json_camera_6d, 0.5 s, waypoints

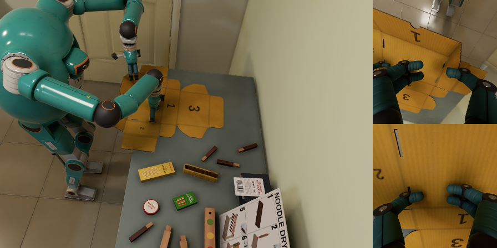R -153 -46 1442, -9 62 78, 5 -78 62, 40, tips 0 -29 129, 12 28 130, -12 29 130. L -249 -230 1445, -4 69 73, -22 -72 66, 39, tips 0 29 129, 12 -28 131, -12 -28 131. Base. Camera 1956, 10 -62 -77
{"right": {"position": [-0.153, -0.046, 1.442], "rotation": [-0.995, -0.093, -0.044, 0.045, -0.780, 0.624], "gripper": 0.040, "thumb": [0.000, -0.029, 0.129], "index": [0.012, 0.028, 0.130], "middle": [-0.012, 0.029, 0.130]}, "left": {"position": [-0.249, -0.230, 1.445], "rotation": [-0.975, 0.136, -0.176, -0.219, -0.716, 0.663], "gripper": 0.039, "thumb": [0.000, 0.029, 0.129], "index": [0.012, -0.028, 0.131], "middle": [-0.012, -0.028, 0.131]}, "base": [0.000, 0.000, 0.000]}

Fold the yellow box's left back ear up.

{"right": {"position": [-0.158, -0.036, 1.453], "rotation": [-0.994, -0.096, -0.056, 0.038, -0.771, 0.635], "gripper": 0.055, "thumb": [0.000, -0.034, 0.132], "index": [0.012, 0.036, 0.135], "middle": [-0.012, 0.039, 0.135]}, "left": {"position": [-0.155, -0.276, 1.491], "rotation": [-0.998, -0.057, -0.035, 0.014, -0.688, 0.726], "gripper": 0.040, "thumb": [0.000, 0.029, 0.129], "index": [0.012, -0.028, 0.131], "middle": [-0.012, -0.028, 0.131]}, "base": [0.000, 0.000, 0.000]}
